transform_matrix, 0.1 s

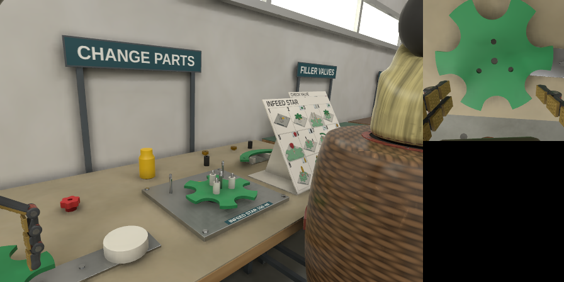R 550 424 883, 0 -1 -100, -31 -95 1, 132. Base. Camera 182 525 1140, 41 -88 -23, -90 -43 2
matrix: 0.952 -0.307 0.001 0.550 -0.307 -0.952 -0.009 0.424 0.003 0.008 -1.000 0.883; gripper: 0.132
base: 0.000 0.000 0.000

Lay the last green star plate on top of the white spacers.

matrix: 0.952 -0.307 0.001 0.550 -0.307 -0.952 -0.008 0.424 0.003 0.008 -1.000 0.873
